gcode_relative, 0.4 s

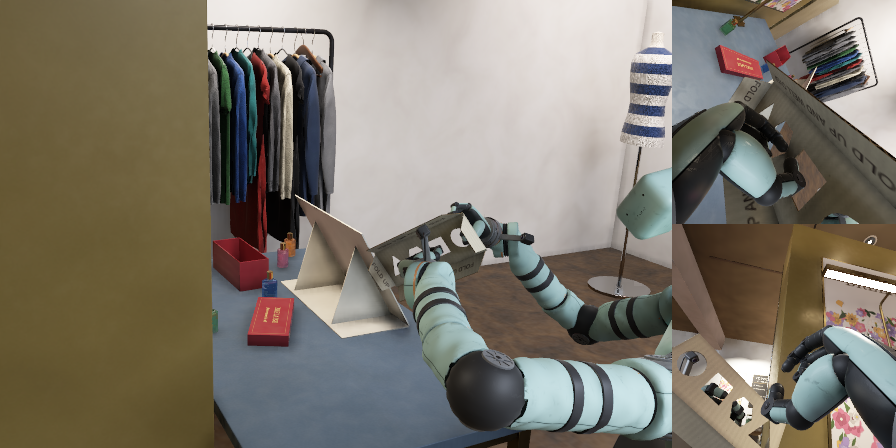R 558 -29 349, 0 98 -18, 50 16 85, 8, tips 15 25 90, 15 55 91, 5 36 63. L 560 82 330, 1 -99 17, -87 8 49, 4, tips 15 -27 90, 15 -49 91, 5 -37 56. Base. Camera 39 1166 707, 54 -80 -27, -82 -57 3

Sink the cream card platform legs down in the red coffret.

T1 G91 G1 X0.0 Y0.0 Z0.0 A0.0 B0.0 C0.0 S72.7
T1 M100 (thumb) -1.1 -40.9 8.7
T1 M100 (index) 0.9 43.1 3.5
T1 M100 (middle) -1.3 39.5 31.9
T2 G91 G1 X0.0 Y0.0 Z0.0 A0.0 B0.0 C0.0 S0.1
